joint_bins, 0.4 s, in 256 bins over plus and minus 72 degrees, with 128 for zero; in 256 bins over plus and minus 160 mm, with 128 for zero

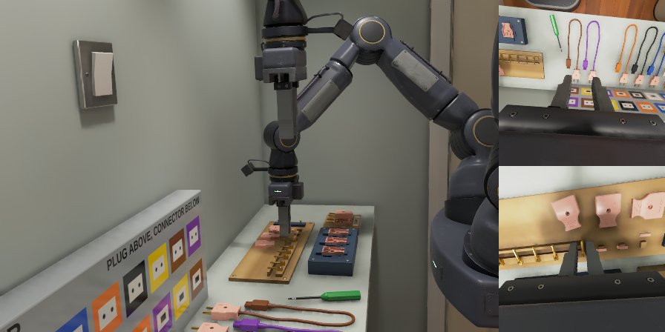R joints -9 47 5 93 -32 49 37, 499 -108 45, 0 0 -100, -3 -100 0, 12. L joints -15 7 -9 87 -19 88 7, 413 269 326, -1 0 -100, 0 100 0, 30. Torso joints 514. Base. Camera 269 1054 417, 25 -95 -18, -97 -25 -5

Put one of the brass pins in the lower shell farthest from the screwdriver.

128 129 128 128 128 127 128 28 128 128 128 128 128 128 128 69 128 128 128 128
